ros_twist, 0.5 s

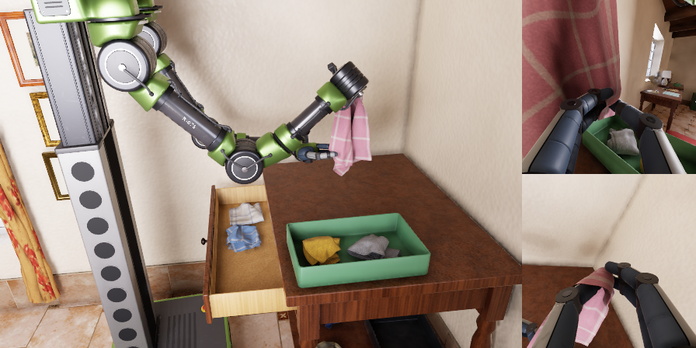R 719 -60 1238, 66 74 -14, 67 -49 56, 0, tips 0 -4 145, 12 3 147, -12 3 147. L 653 -67 1026, 59 -79 17, -80 -60 0, 0, tips 0 4 145, 12 -3 147, -12 -4 147. Base. Camera 249 -1213 1542, 12 89 -43, 99 -16 -5

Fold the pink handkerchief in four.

right_twist: {linear: {x: 0.004, y: 0.006, z: -0.008}, angular: {x: -0.10, y: -0.13, z: 0.08}}
right_gripper: {position: 0.000}
right_thumb: {thumb_x: 0.000, thumb_y: 0.000, thumb_z: 0.000}
right_index: {index_x: 0.000, index_y: 0.000, index_z: 0.000}
right_middle: {middle_x: 0.000, middle_y: 0.000, middle_z: 0.000}
left_twist: {linear: {x: -0.020, y: 0.014, z: 0.006}, angular: {x: 0.06, y: 0.10, z: 0.07}}
left_gripper: {position: 0.000}
left_thumb: {thumb_x: 0.000, thumb_y: 0.000, thumb_z: 0.000}
left_index: {index_x: 0.000, index_y: 0.000, index_z: 0.000}
left_middle: {middle_x: 0.000, middle_y: 0.000, middle_z: 0.000}
cmd_vel: {linear: {x: 0.000, y: 0.000}, angular: {z: 0.000}}
